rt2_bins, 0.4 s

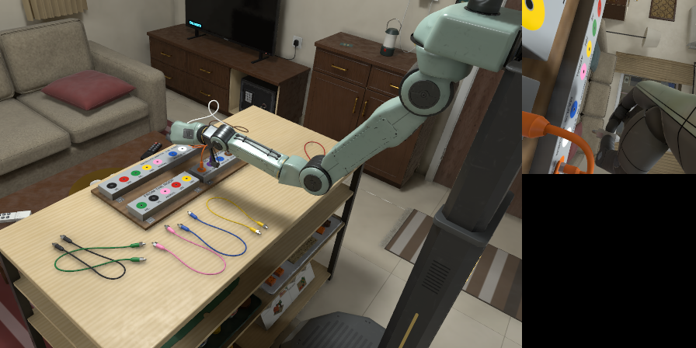R 864 80 119, 71 -53 -46, 64 75 13, 0, tips 24 41 129, 25 66 131, 8 54 76, -13 52 67. Base. Camera -179 964 931, 49 -65 -58, -76 -64 9

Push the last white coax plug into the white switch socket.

0 137 121 110 125 131 127 255 128 128 128 128 128 128 128 128 128 128 128 128 128 128 128
